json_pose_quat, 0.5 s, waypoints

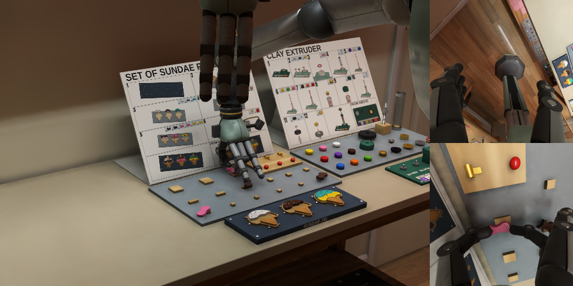R 432 -628 18, -8 12 -99, -55 82 15, 28, tips 0 -24 129, 23 98 133, 0 21 130, -23 99 133. L 449 185 507, 0 0 -100, 0 -100 0, 126, tips 0 76 145, 23 -74 147, 0 -74 147, -23 -74 147. Base. Camera 434 1120 765, 3 -93 -36, -100 -4 4
{"right": {"position": [0.432, -0.628, 0.018], "rotation": [0.020, 0.289, -0.955, -0.070], "gripper": 0.028, "thumb": [0.000, -0.024, 0.129], "index": [0.023, 0.098, 0.133], "middle": [0.000, 0.021, 0.130], "ring": [-0.023, 0.099, 0.133]}, "left": {"position": [0.449, 0.185, 0.507], "rotation": [0.001, -1.000, -0.001, 0.001], "gripper": 0.126, "thumb": [0.000, 0.076, 0.145], "index": [0.023, -0.074, 0.147], "middle": [0.000, -0.074, 0.147], "ring": [-0.023, -0.074, 0.147]}, "base": [0.000, 0.000, 0.000]}

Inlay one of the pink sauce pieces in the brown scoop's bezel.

{"right": {"position": [0.431, -0.627, 0.024], "gripper": 0.026, "index": [0.023, 0.100, 0.131], "middle": [0.000, 0.020, 0.130], "ring": [-0.023, 0.097, 0.134]}, "left": {"rotation": [0.000, -1.000, -0.001, 0.001]}}
